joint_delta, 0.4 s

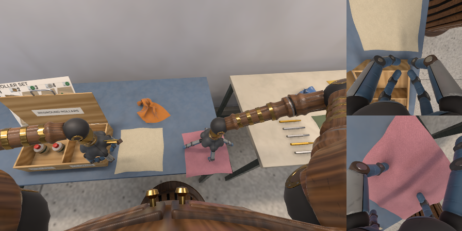R joints 53 78 -141 122 47 -58 -92, 406 -239 19, 0 0 -100, -100 1 0, 119, tips 0 -69 179, 146 0 157, 1 70 179, -146 0 157. L joints 78 86 -131 141 -126 69 -64, 359 320 158, 0 -1 -100, -71 -71 1, 33, tips 0 27 179, 27 0 179, 0 -26 178, -27 0 179. Torso joints 494. Base. Camera 103 -4 923, 52 -4 -86, -7 -100 0

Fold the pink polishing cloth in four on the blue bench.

R500499500497495501501505t500497501i500500500m499502501r500500500 L500500500500500500500501t500500500i500500500m500499499r500500500 B500500500
